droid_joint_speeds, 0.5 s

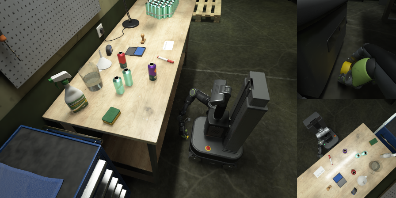R joints 79 49 45 98 -28 -41 -73, 245 -50 21, -61 11 -79, 17 99 0, 16, tips 15 33 114, 17 80 113, 6 50 68, -12 47 61, -25 44 56. Torso joints 77. Camera 260 869 1661, 24 -61 -75, -96 -28 -8

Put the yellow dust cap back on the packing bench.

[0.08, 0.03, -0.02, 0.05, -0.01, -0.02, 0.04, 0.99, 0.000, 0.000, 0.000, -0.001, 0.003, 0.001, 0.000, 0.000, -0.006, 0.000, 0.000, -0.004, -0.001, 0.000, -0.004, 0.000]
